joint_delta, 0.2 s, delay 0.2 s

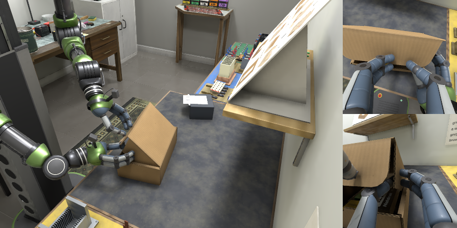R joints -5 -10 65 114 -62 -44, 497 -76 111, 95 32 4, 32 -95 0, 0, tips 0 -8 144, 12 6 146, -12 6 143. L joints -40 -19 111 4 -36 121, 436 -8 151, 66 10 -74, 15 -99 0, 25, tips 0 22 145, 12 -20 146, -12 -21 147. Torso joints 784. Base. Camera 833 -593 691, -29 77 -57, 93 37 3

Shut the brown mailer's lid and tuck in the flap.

R498501503494502507500t500518489i500486495m500487493 L506503492510504491501t500500500i500498501m500500499 B500500500
